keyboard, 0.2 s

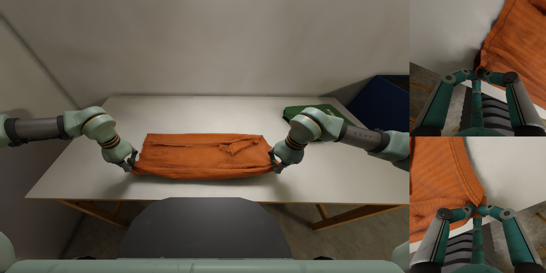R 293 505 287, 0 100 0, 50 0 -86, 5, tips 0 -12 145, 8 3 142, -10 5 143. L -310 507 293, 0 100 0, 49 0 87, 1, tips 0 10 143, 6 -5 143, -5 -6 143. Base. Head 0 48. Camera 1387, 0 74 67, 100 0 0

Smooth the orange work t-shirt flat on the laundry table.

R> r9 w1 z3 L> a2 r10 s1 z8
